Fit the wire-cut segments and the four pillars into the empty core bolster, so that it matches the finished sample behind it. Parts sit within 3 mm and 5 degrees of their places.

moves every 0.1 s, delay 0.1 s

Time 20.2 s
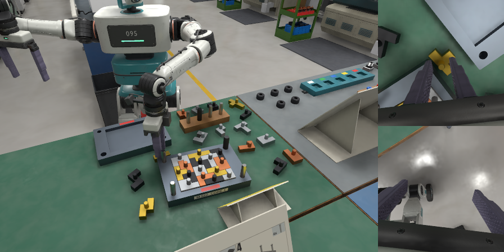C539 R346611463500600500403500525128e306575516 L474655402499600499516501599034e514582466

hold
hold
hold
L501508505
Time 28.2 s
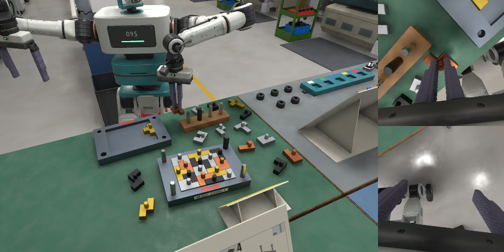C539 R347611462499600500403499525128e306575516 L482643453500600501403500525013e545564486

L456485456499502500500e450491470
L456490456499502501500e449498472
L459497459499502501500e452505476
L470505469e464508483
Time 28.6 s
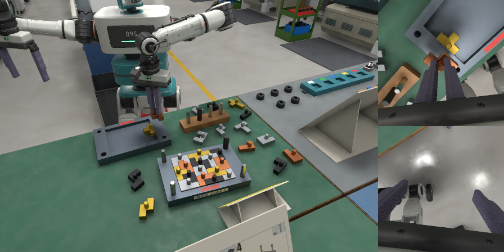C539 R346611462499600500403499525128e306575516 L463637435500600501404500528013e523562473

L482511481e479509490
L493509491e491505495
L498503497499501500500
hold
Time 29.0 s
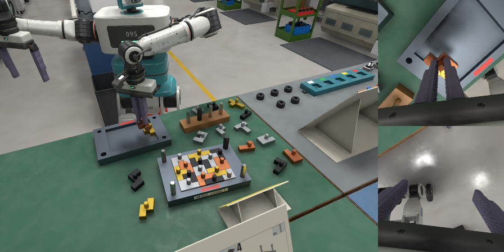C539 R347611462500600500403499525128e306575516 L456641427500600500404500529013e517565470

L501499500500500500500
L501501500
L501509500
L500516499
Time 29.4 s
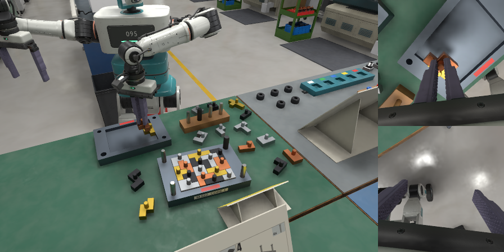C539 R346611462500600500403499525128e306575516 L456641427500600500404500529013e517565470

L500516499
L500512500
L500509501
L500509501
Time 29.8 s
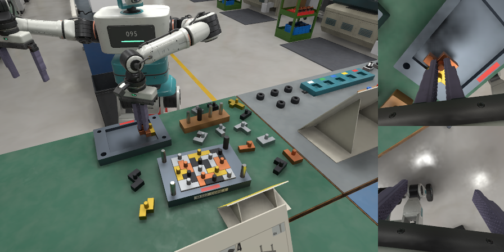C539 R346611462500600500403499525128e306575516 L456648427500600500404500529013e517569469

L501509500
L501508500
L500505501
hold
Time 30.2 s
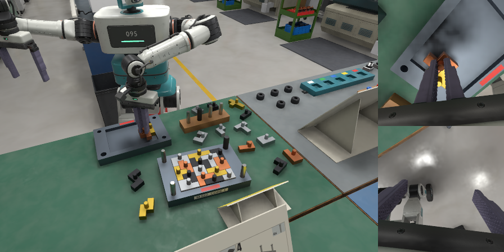C539 R346611462500600500403499525128e306575516 L456652427500600500404500529013e517571469

hold
hold
L500500500500500500510
L500500500500500500509
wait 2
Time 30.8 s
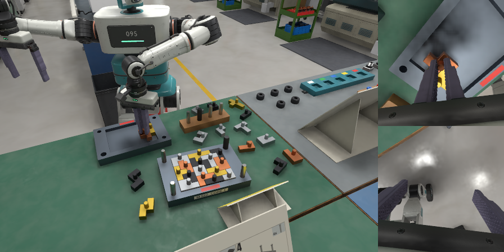C539 R346611462500600500403500525128e306575516 L456653427500600500404500529022e517571469

hold
hold
L500495500
L500487500
L504481499500500500512e502489504
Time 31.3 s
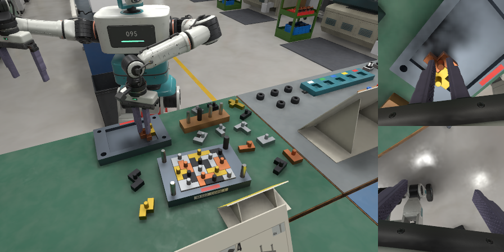C539 R346611462500600500403499525128e306575516 L456651427500600500404500529022e517570469

L512479499e507487506
L525482499
L542489499
L554495498
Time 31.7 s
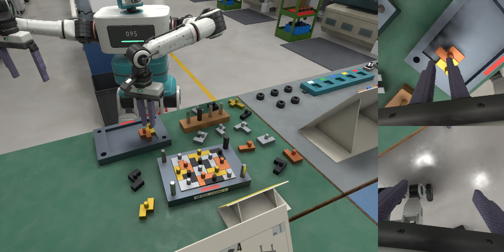C539 R346611462500600500403500525128e306575516 L467643427500600500404500529034e526566473

L557499498e539501519
L557502498e535501520
L557505498
L556508498
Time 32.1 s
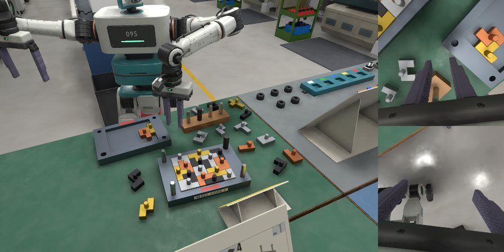C539 R346611462500600500403500525128e306575516 L492643426499600500404499529034e543568482

L553511498
L543512499
L529513499e511504509
L515511499e504502503
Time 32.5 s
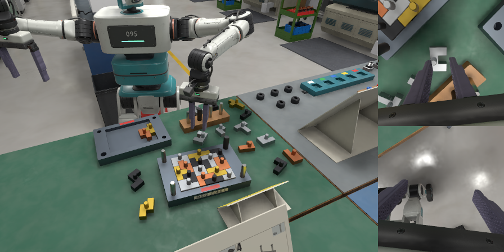C539 R347611462500600500403500525128e306575516 L511649425499600500404499530034e552572488

hold
L501501500
hold
hold
L500509499
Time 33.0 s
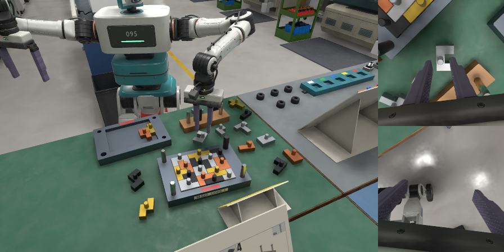C539 R346611462500600500403500525128e306575516 L512650425500600500404500529034e552572488

L500518499
L501518499500499500500
L500512500500499500466
L500505500
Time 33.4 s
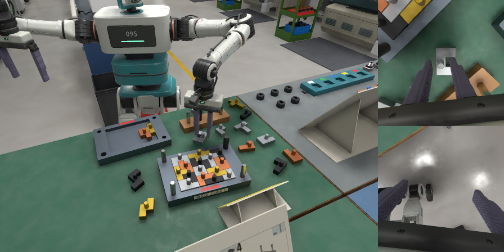C539 R346611462500600500403499525128e306575516 L513656425500600500404500529034e552575487

L500502500
hold
hold
hold
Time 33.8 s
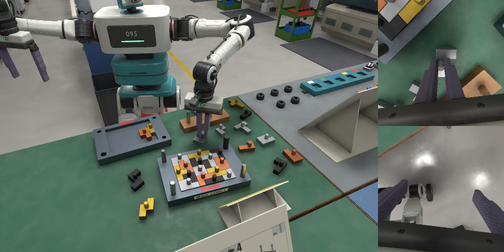C539 R346611462500600500403499525128e306575516 L513657425500600500404500529013e552575487

L500498500
L500490500
L498481500500502500500
L487475499500506500500
L473473497500511500500e485485491
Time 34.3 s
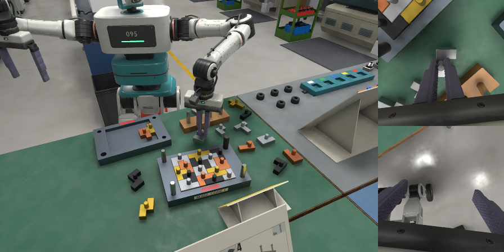C539 R347611462500600500403499525128e306575516 L512652425500600500405500531013e551573487

L457474494500517500500
L446478493500522500500
L441483493500525500500
L440487493500526500500e460493478
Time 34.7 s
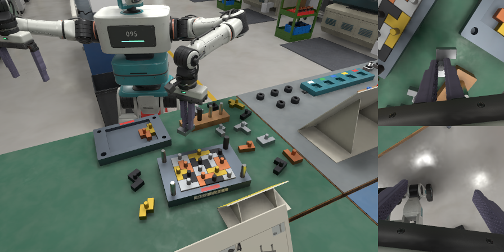C539 R346611462499600500403499525128e306575516 L492642422500600501417500556013e538569478

L440491493499525501500e458494480
L443495494499523501500e458499482
L458502496500518500500e467504487
L474506497500511500500e479505492
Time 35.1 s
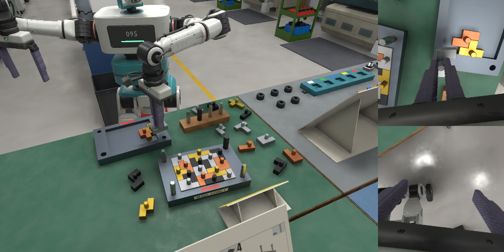C539 R346611462499600500403499525128e306575516 L467639420500600500443500582013e520568470

L488505498499505501500
hold
hold
hold
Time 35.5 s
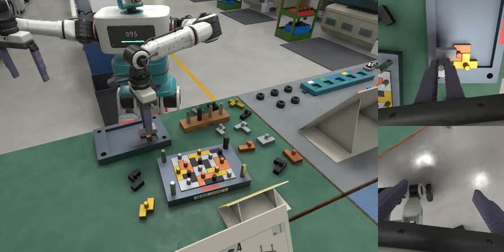C539 R346611462500600500403499525128e306575516 L462641419500600500449500586013e518569469

hold
hold
L500508500
L500517500500499500500
L500518500
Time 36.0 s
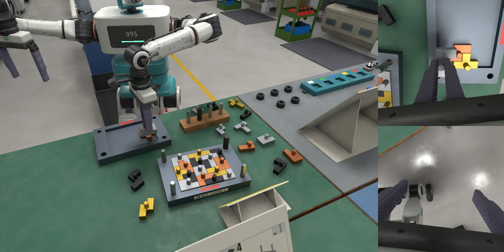C539 R346611462500600500403500525128e306575516 L462644419500600500449500586013e518571469

L500512500
L500509500
L500508500
L500508500
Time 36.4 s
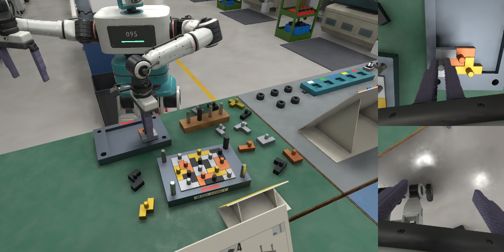C539 R346611462500600500403499525128e306575516 L462650419500600500448500585013e519574468

L500508500
L500505500
hold
hold
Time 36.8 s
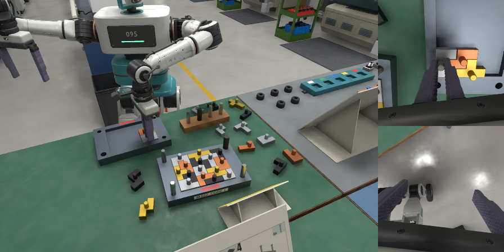C539 R346611462500600500403500525128e306575516 L462652419500600500448500585013e519575468

L500501500500500500510
L500501500500500500509
hold
hold
hold
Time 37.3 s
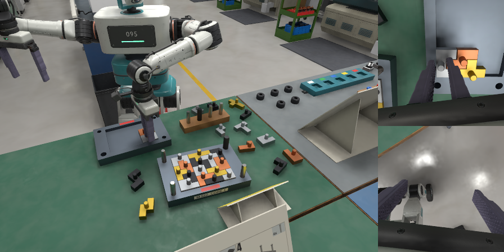C539 R346611462500600500403499525128e306575516 L462653419500600500448500585022e519575468

hold
L500495500
L500485500e499490502
L503478504500500500512
L510476512
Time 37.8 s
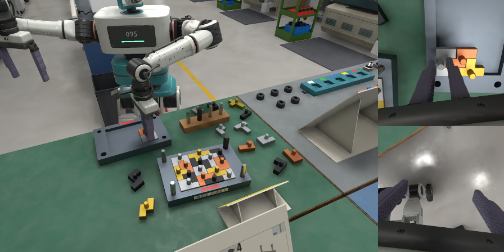C539 R346611462500600500403499525128e306575516 L462648419500600499448500585022e519571469

L520479523
L532483535
L539488544501500500500e549488529
L542491548
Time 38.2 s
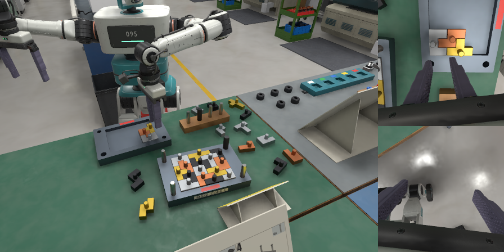C539 R346611462500600500403500525128e306575516 L473640431500600499448501586034e536566478

L542494549
L542497548
L542499548
L543501548e540511547
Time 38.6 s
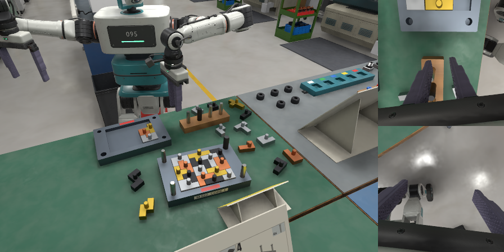C539 R346611462500600500403500525128e306575516 L491638452499600499448501585034e557568496

L540508545
L535518540
L525525528
L512527513
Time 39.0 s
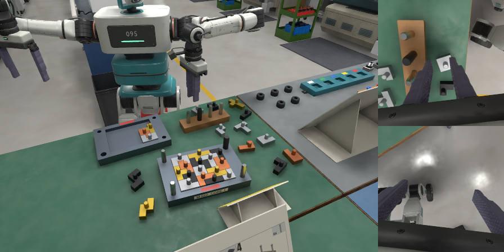C539 R347611462500600500403500525128e306575516 L507643470499600499448500585034e570577514

L503521503
L500510501
hold
L500500500
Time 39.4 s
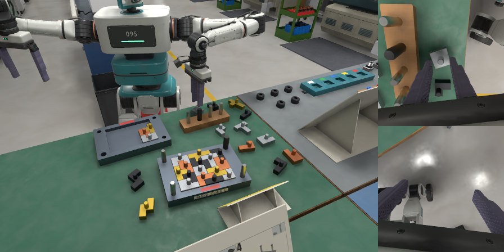C539 R346611462500600500403500525128e306575516 L509650472500600500448500586034e571579515

hold
hold
L500509499
L500518499
L500518499
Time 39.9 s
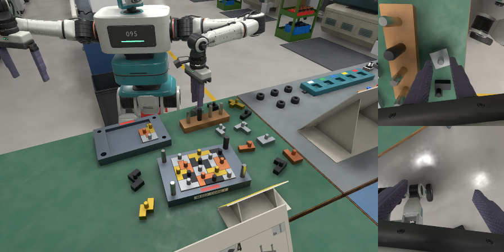C539 R346611462500600500403500525128e306575516 L509652472500600500448500585034e570580514

L500512500500500500466
L499506500
hold
L500500500
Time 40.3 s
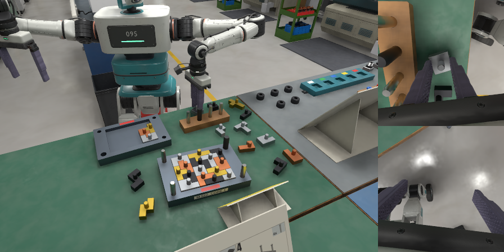C539 R346611462500600500403499525128e306575516 L509657471500600500448500585034e570581513

hold
hold
L500498500
L498491499
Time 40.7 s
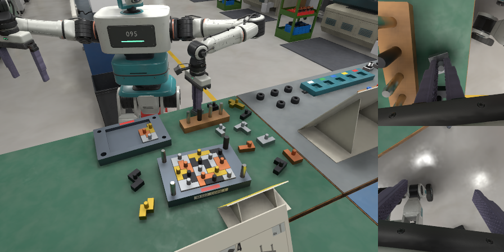C539 R346611462500600500403499525128e306575516 L509657472500600500448500585013e570581513

L494483496500501500500e497490495
L482477488500503500500e488481480
L469474480500505500500e478475466
L459476473500506500500
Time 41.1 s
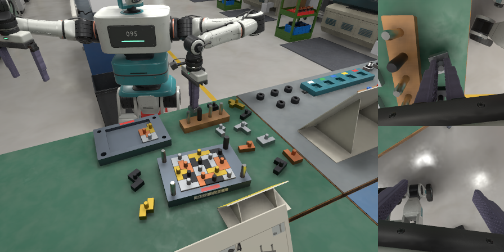C539 R347611462499600500403499525128e306575516 L503649468500600500451500587013e568577509

L455481471499506500500
L453485470499507500500
L452487470499507500500
L451489469500507501500e456489466
